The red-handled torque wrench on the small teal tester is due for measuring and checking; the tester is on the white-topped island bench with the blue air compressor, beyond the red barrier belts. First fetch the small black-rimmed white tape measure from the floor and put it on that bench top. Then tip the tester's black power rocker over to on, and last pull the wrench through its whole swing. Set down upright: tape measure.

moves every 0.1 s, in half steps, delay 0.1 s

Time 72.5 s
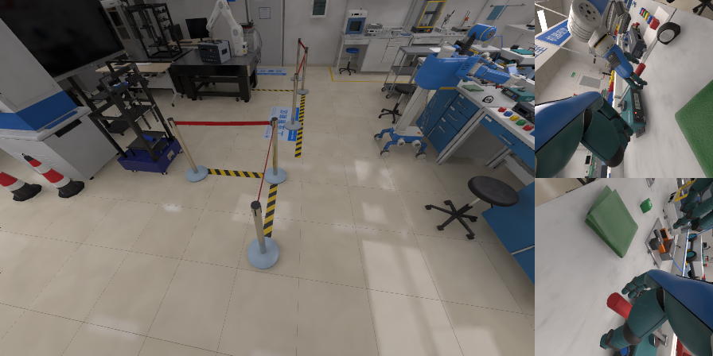C548 R999734773527585454544531584080t516500625i521594626m504596624e999688708 L999716828553585498474518595000t521456580i518452625m506456574e999714908

Rm500498501
Rm500499500
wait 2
R498494501
R492480508
R487464517
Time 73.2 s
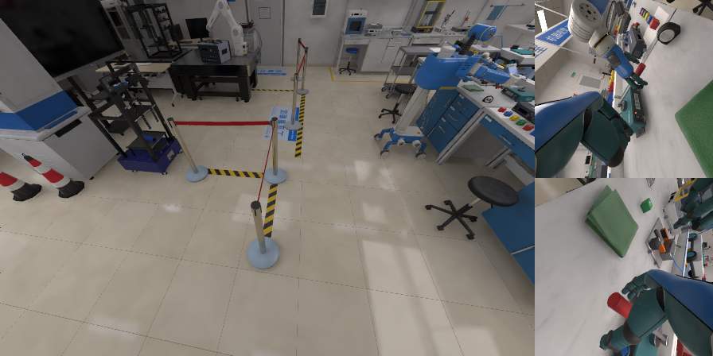C548 R999734773527585454544531584080t516500625i521594626m504594625e999688709 L999716828553585498474518595000t521456580i518452625m506456574e999714908

R482456520
R477452517
R459442499
R439434481
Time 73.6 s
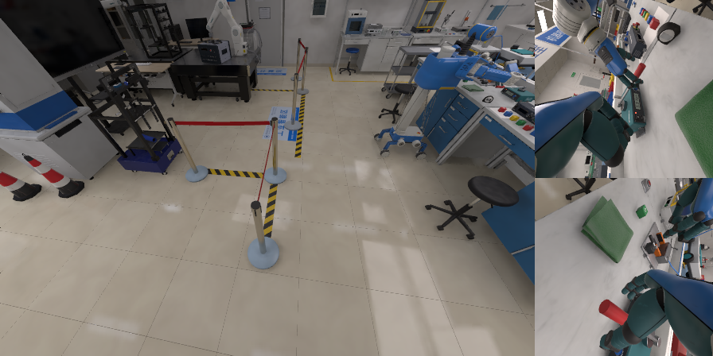C548 R999727776527585454544531584080t516500625i521594626m504594625e999685710 L999716828553585498474518595000t521456580i518452625m506456574e999714908

R426430468
R421430462
R419430462
R425434463
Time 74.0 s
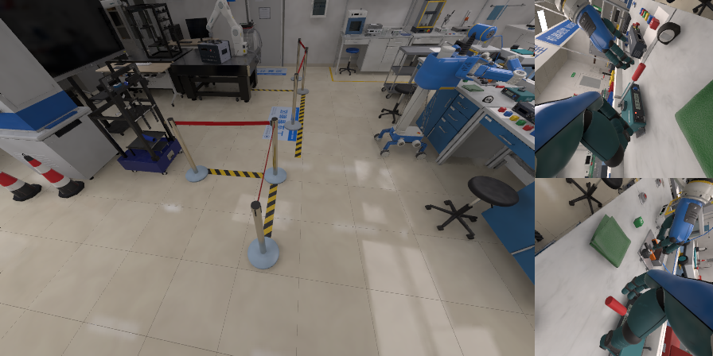C548 R999714773527585455544531584080t516500625i521594626m504594625e999679701 L999716828553585498475518595000t521456580i518452625m506456574e999714908

R450458476
R480484490
hold
hold
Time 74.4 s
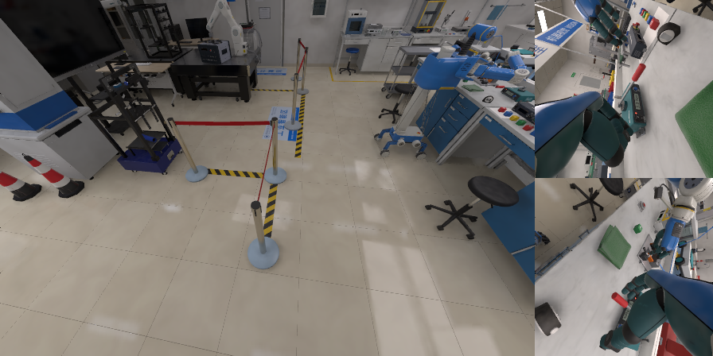C548 R999704767527585455544531584080t516500625i521594626m504594625e999674695 L999716828553585498475518595000t521456580i518452625m506456574e999714908

hold
hold
hold
R496496499
